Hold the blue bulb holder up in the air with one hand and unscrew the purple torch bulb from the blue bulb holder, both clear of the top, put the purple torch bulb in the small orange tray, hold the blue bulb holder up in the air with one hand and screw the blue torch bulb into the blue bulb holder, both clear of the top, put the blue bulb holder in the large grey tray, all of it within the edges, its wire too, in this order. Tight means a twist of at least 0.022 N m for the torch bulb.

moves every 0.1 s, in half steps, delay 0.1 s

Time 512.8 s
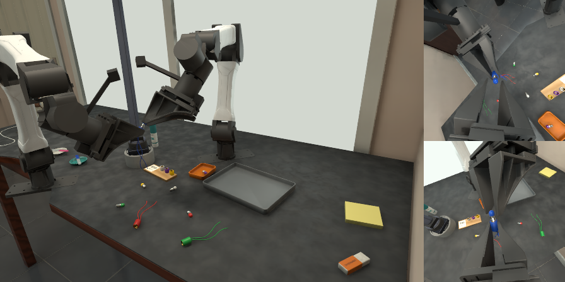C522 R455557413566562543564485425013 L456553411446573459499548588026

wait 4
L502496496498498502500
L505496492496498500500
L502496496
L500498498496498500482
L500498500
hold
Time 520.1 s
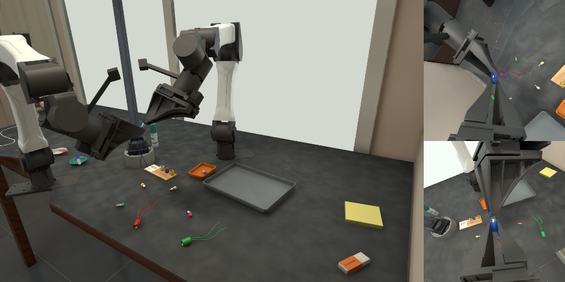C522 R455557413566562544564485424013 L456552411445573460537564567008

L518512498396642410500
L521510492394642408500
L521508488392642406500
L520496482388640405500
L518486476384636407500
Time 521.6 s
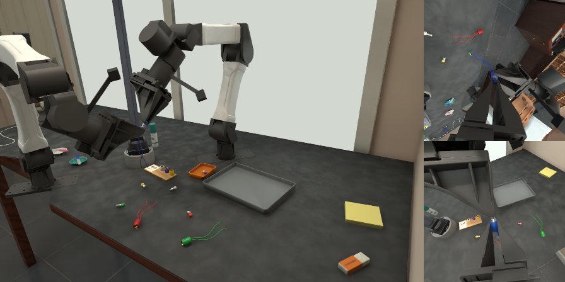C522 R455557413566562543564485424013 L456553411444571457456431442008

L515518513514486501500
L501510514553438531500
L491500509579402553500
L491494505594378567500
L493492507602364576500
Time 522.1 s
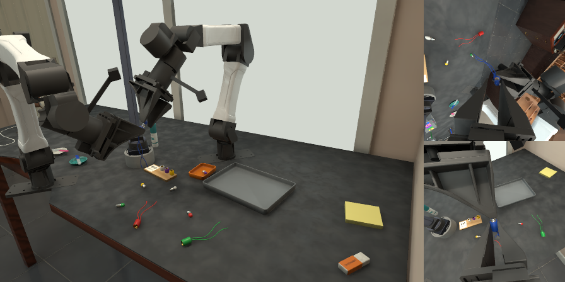C522 R455557413566562544564485424013 L455554412445572458479440423026

L495494514609358578500
L495494514613356583500
L489490513615356585500
L483484507612358589500
L480480500610360592500
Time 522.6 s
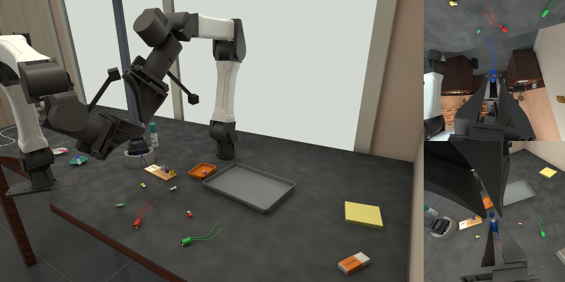C522 R455557413566562544564485424013 L455552410447572456563499422026

L482480502610360592500
L487486507610360592500
L488486505612360593500
L492492503614360593500
L494492501610362592500
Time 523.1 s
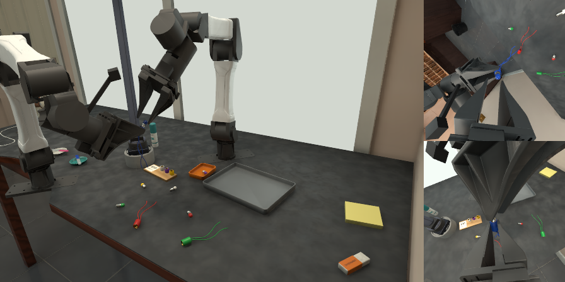C522 R455557413566562544564485424013 L456552410447573457579561506026

L494486495604364590500
L494484497593374583500
L496486498584388574500
L498490498565412560500
L500492498548434547500
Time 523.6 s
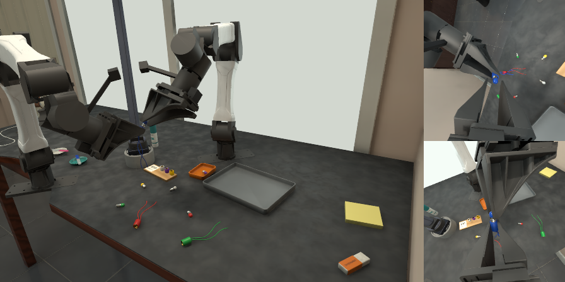C522 R455557413566562544564485424013 L456553411446573459520559578026

L500492496531456533500
L501492494
hold
hold
L501496494500496504500
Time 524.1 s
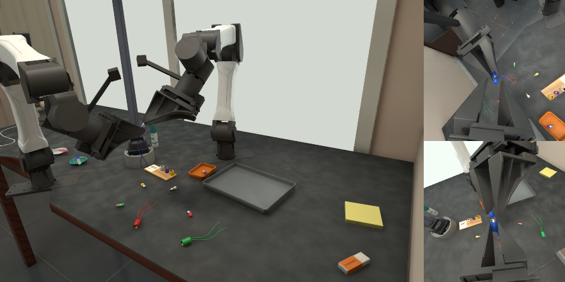C522 R455557413566562544564485424013 L456552411445572459499548587026

L500498496498498500500
hold
L498500500498500500482
L498500500
R499486506
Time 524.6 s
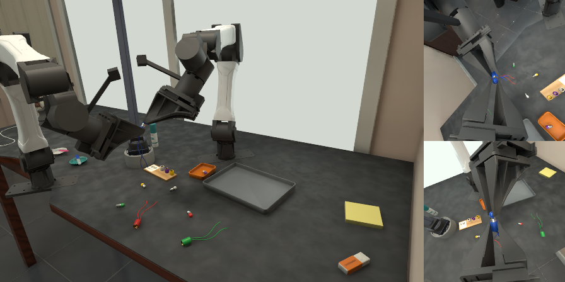C522 R455557413566562543564485424013 L456553411444573460499548588009

L498498496496498500497
hold
hold
L500498496492504495500
L506502497472534477500
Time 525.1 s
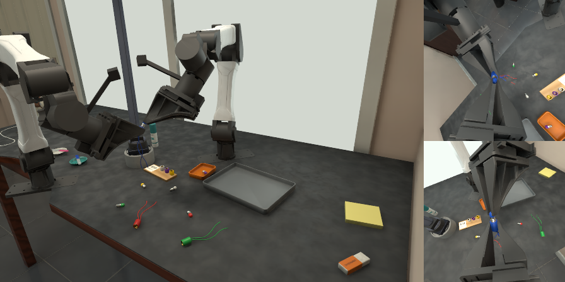C522 R455557413566562543564485424013 L456553411444573460499548588008

L512508499446570453500
L514510499424602433500
L514510501411626420500
L516512499402636413500
L518512496396642410500
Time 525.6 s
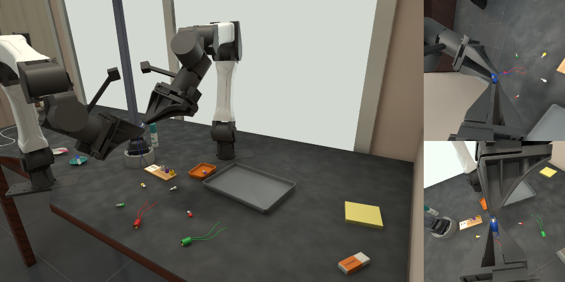C522 R455557413566562544564486424013 L456552411446574460552567553008

L521510490392644408500
L521506486392642408500
L520496480388640407500
L518486474384638409500
L517486471384638409500
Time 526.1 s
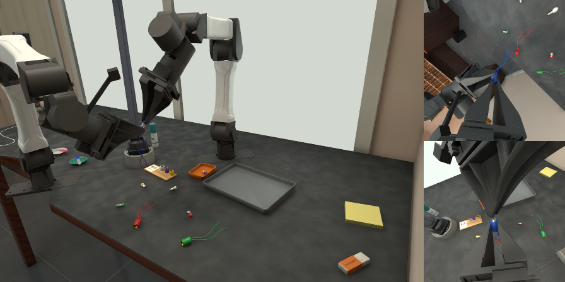C522 R455557413566562544564486424013 L456552411447573458583536458008

L515488471384638409500
L511486473382640409500
L509486473380640411500
L502484474380642411500
L498482478381642413500
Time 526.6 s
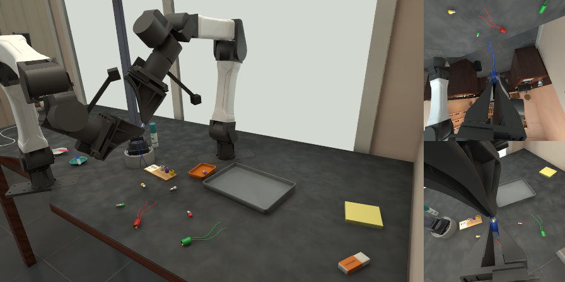C522 R455557413565562544564486424013 L456553411446572457523464410008

L493486485383644415500
L492490495391638422500
L508506503425598441500
L523520510467546465518
L515516513514486501500
